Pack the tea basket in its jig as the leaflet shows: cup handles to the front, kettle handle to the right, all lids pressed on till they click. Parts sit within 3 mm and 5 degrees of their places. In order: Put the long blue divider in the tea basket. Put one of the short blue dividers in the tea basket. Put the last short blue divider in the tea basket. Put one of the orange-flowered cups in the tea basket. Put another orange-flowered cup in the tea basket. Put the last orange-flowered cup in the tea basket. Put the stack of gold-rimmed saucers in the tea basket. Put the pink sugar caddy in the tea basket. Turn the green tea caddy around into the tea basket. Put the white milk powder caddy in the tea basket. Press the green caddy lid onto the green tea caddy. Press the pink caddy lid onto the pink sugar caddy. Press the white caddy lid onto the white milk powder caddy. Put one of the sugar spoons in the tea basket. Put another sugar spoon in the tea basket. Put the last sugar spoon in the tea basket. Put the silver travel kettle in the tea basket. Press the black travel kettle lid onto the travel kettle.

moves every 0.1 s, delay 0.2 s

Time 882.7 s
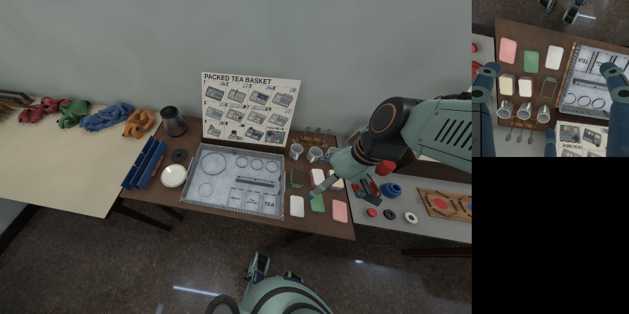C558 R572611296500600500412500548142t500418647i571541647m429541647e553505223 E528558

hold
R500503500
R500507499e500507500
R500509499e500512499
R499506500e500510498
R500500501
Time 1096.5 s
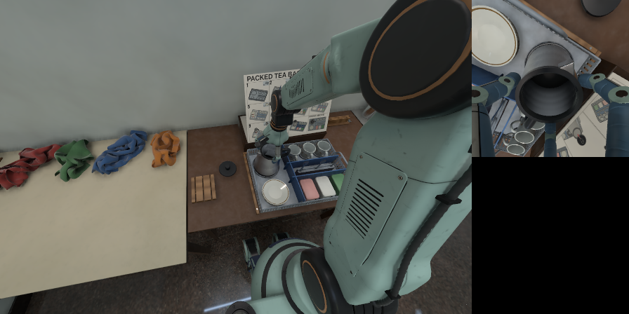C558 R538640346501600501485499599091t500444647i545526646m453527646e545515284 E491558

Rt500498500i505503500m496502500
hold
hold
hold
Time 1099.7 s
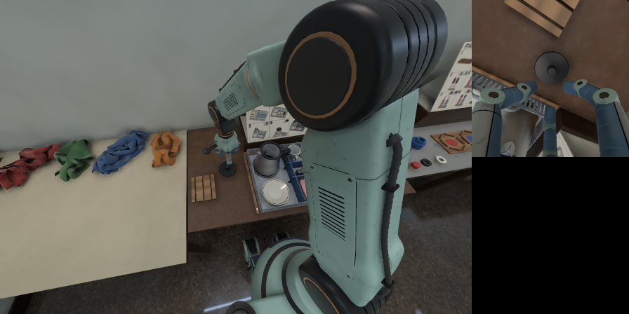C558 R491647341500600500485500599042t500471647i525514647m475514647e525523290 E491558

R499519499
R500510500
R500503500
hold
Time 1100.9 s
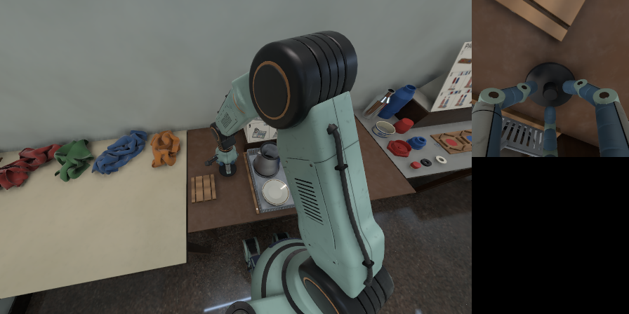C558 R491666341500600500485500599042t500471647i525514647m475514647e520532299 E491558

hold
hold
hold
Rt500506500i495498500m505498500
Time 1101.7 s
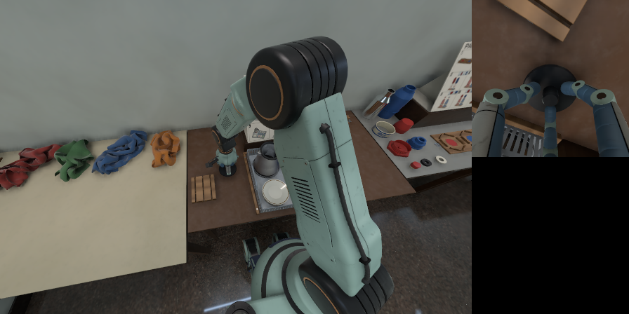C558 R491668341500600500485500599032t500476647i521512647m479512647e519533300 E491558

Rt500506500i495497500m504497500
Rt500506500i495497500m505497500
Rt500503500i495497500m505497500
Rt500507497i492495496m508495496
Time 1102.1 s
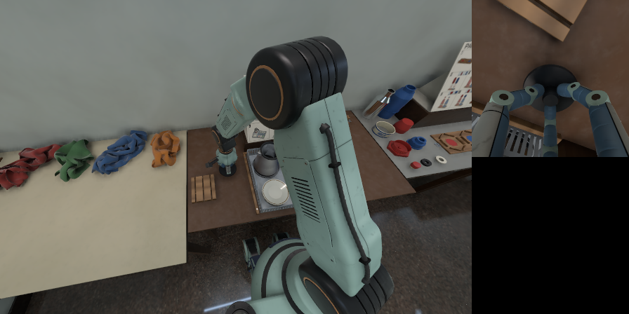C558 R491667341500600500485500599021t500482647i516509647m483510647e519533300 E491558

Rt500519489i477487484m523487484
Rt500529481i466480471m534480471
Rt500531479i464479468m536479468
R500495500
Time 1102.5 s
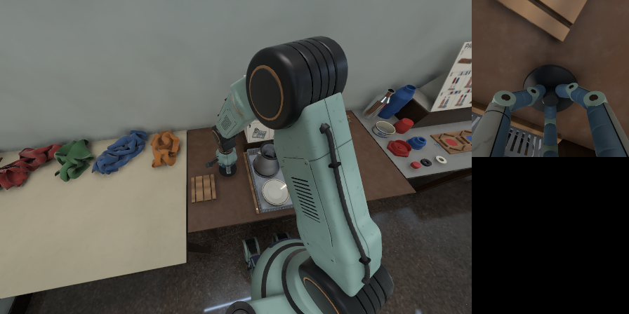C558 R491668341500600500485500599017t500484646i514508646m485509646e519533300 E491558

R500486500t500529480
R501474500
R502463500
R504456501
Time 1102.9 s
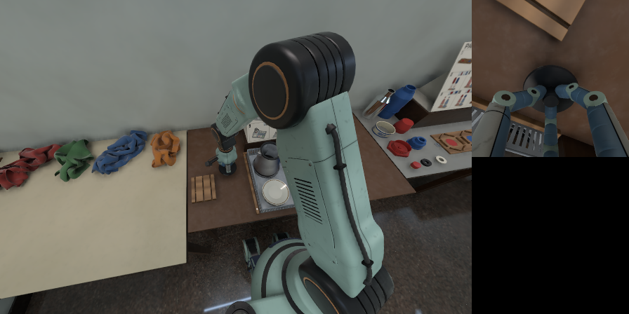C558 R491662341500600500485500599017t500485646i514508646m485509646e521530297 E491558

R507454501
R512453501
R517453501
R523458502
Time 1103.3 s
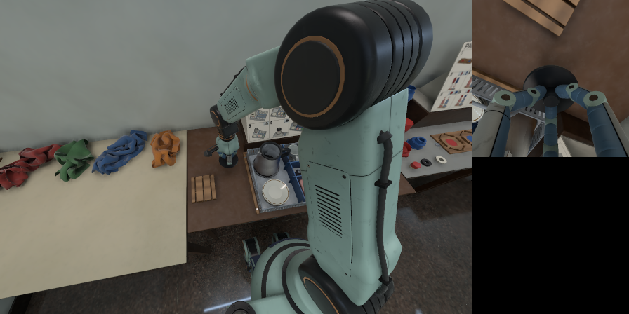C558 R494642341499600500485500599017t500485646i514508646m485510646e529520287 E491558

R530463503
R538473504
R544484505
R547493505
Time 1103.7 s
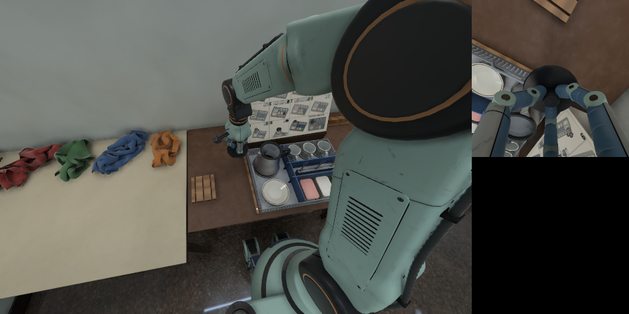C558 R507626342499600500485500599016t500485646i514508646m485510646e538513278 E491558

R549498505i464480469m535477468
R547501505
R545504504
R535507504
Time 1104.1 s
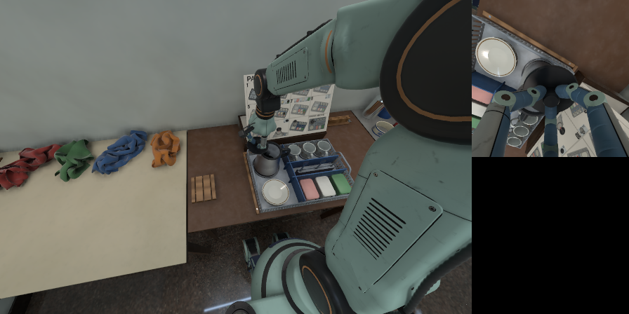C558 R528624344499600500485500599016t500485646i514509646m485509646e544511275 E491558

R522510503
R511509501
hold
hold
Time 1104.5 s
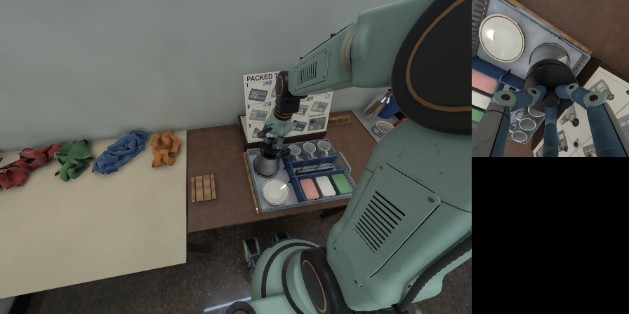C558 R539627345499600500485500599016t500485646i514509646m485509646e546511277 E491558

hold
hold
R499506500
R498512500
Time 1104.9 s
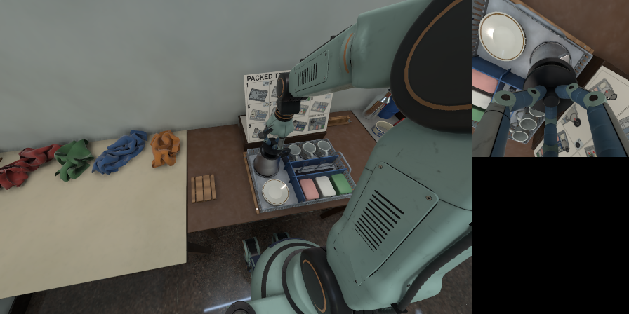C558 R539627345499600500485500599016t500485646i514509646m485509646e546511277 E491558

R498515501
R499515501
R500513500
R500510500
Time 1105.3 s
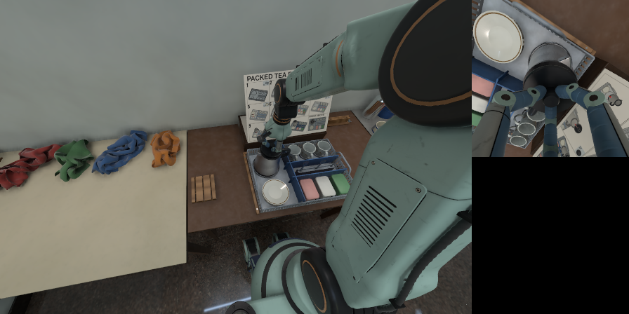C558 R538633345500600500485500599016t500485646i514509646m485509646e546513280 E491558

R500508500
Ri465480469m536479469
R500503500
R500499500
